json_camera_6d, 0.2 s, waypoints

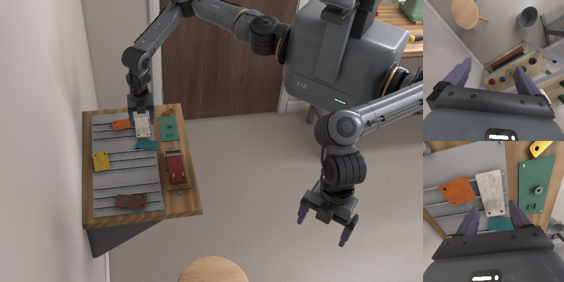R -268 -76 1857, -4 70 71, 98 -10 16, 65. L 256 201 1112, -5 70 71, 83 42 -36, 94. Base. Camera 1331, 5 -70 -71
{"right": {"position": [-0.268, -0.076, 1.857], "rotation": [-0.188, -0.703, 0.686, 0.981, -0.104, 0.162], "gripper": 0.065}, "left": {"position": [0.256, 0.201, 1.112], "rotation": [0.557, -0.572, 0.602, 0.829, 0.424, -0.364], "gripper": 0.094}, "base": [0.000, 0.000, 0.000]}

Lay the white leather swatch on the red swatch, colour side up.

{"right": {"position": [-0.268, -0.077, 1.857], "rotation": [-0.187, -0.705, 0.684, 0.981, -0.102, 0.163], "gripper": 0.065}, "left": {"position": [0.256, 0.201, 1.112], "rotation": [0.557, -0.572, 0.602, 0.829, 0.424, -0.365], "gripper": 0.094}, "base": [0.000, 0.000, 0.000]}
